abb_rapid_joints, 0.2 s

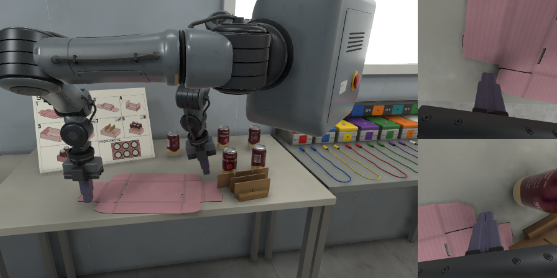R joints 101 -8 -129 106 -64 7 69, 325 -42 40, -3 -29 -96, -76 -62 21, 0. L joints 91 45 -118 91 -63 0 -95, 496 307 34, 0 0 -100, -78 -63 0, 0. Torso joints 578. Base. Camera -229 675 511, 56 -74 -36, -79 -61 2
T_ROB_R: MoveAbsJ [100.6,-8.3,-128.7,106.2,-63.8,7.1,69.4], vmax, fine, tool0;
T_ROB_R: g_MoveTo 0.0;
T_ROB_L: MoveAbsJ [90.9,45.1,-118.0,91.3,-62.6,0.1,-94.9], vmax, fine, tool0;
T_ROB_L: g_MoveTo 0.0;
Set_torso [578.4];
Set_base [0.0,0.0,0.0];

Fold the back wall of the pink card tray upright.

T_ROB_R: MoveAbsJ [100.4,-8.3,-128.8,105.9,-63.8,7.1,69.3], vmax, fine, tool0;
T_ROB_L: MoveAbsJ [90.9,45.1,-117.9,91.4,-62.6,0.1,-94.9], vmax, fine, tool0;
T_ROB_L: g_MoveTo 0.3;
